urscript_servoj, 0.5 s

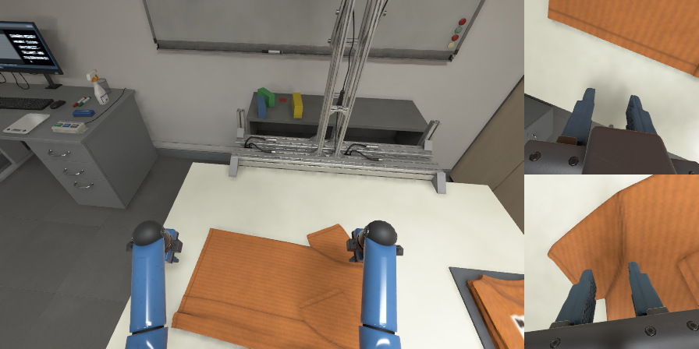R joints 14 5 102 3 -92 -100, 512 -312 113, 27 -1 -96, -96 6 -27, 41. L joints 12 5 103 3 -92 -105, 513 295 113, 27 0 -96, -96 6 -27, 41. Torso joints 714. Base. Head 0 45. Camera 113 0 892, 71 0 -71, 0 -100 0
servoj([0.2470, 0.0851, 1.7878, 0.0524, -1.5999, -1.7432]) # right
rq_move(143) # right
servoj([0.2118, 0.0788, 1.7955, 0.0588, -1.6023, -1.8320]) # left
rq_move(143) # left
set_torso([0.714])
set_base([0.000, 0.000, 0.0000])
set_head([-0.0012, 0.7867])

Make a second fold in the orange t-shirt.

servoj([0.2007, 0.3656, 1.4734, 0.0205, -1.6921, -1.6285]) # right
servoj([0.0814, 0.3231, 1.5370, 0.0198, -1.7117, -1.7775]) # left
set_base([0.000, 0.000, 0.0002])
